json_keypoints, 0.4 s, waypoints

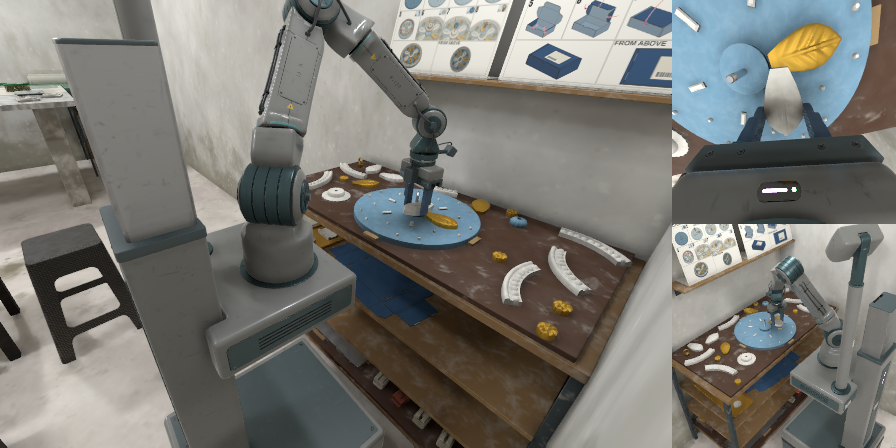R 466 -33 84, 0 0 -100, -16 -99 0, 54. Base. Camera -199 -502 458, 55 68 -49, 78 -62 2
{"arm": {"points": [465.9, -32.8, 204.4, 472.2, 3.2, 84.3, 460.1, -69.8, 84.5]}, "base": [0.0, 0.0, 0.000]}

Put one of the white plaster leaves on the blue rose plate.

{"arm": {"points": [447.5, 41.2, 194.6, 460.7, 70.1, 74.5, 434.7, 11.4, 74.7]}}
